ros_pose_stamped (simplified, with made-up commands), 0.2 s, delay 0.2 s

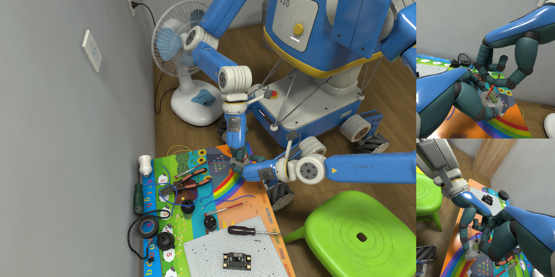R 384 168 305, -12 3 -99, 66 74 -6, 0, tips 18 40 107, 19 51 109, 6 45 63. L 387 167 263, 3 -82 -58, -100 -4 0, 26, tips 15 -18 124, 15 -73 125, 6 -45 63. Base. Camera 609 566 950, -20 -60 -77, -90 43 -11
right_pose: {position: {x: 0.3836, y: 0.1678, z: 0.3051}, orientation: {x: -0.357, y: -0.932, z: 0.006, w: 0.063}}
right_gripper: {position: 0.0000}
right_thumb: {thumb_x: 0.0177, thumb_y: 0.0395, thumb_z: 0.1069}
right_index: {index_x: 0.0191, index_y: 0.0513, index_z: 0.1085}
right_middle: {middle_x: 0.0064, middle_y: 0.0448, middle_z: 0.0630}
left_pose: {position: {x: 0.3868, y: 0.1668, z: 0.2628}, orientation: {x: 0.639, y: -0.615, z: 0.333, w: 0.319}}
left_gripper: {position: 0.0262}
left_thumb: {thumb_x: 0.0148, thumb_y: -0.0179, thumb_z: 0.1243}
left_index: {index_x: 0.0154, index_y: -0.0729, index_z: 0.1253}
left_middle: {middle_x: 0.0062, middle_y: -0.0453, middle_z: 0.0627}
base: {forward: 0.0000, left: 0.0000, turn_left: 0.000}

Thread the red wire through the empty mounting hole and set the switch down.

right_pose: {position: {x: 0.3835, y: 0.1680, z: 0.3101}, orientation: {x: -0.358, y: -0.931, z: 0.017, w: 0.066}}
right_thumb: {thumb_x: 0.0180, thumb_y: 0.0445, thumb_z: 0.1042}
right_index: {index_x: 0.0197, index_y: 0.0458, index_z: 0.1051}
right_middle: {middle_x: 0.0064, middle_y: 0.0449, middle_z: 0.0629}
left_pose: {position: {x: 0.3868, y: 0.1668, z: 0.2629}, orientation: {x: 0.639, y: -0.615, z: 0.333, w: 0.319}}
left_gripper: {position: 0.0107}
left_thumb: {thumb_x: 0.0161, thumb_y: -0.0300, thumb_z: 0.1222}
left_index: {index_x: 0.0165, index_y: -0.0616, index_z: 0.1232}
left_middle: {middle_x: 0.0062, middle_y: -0.0454, middle_z: 0.0628}
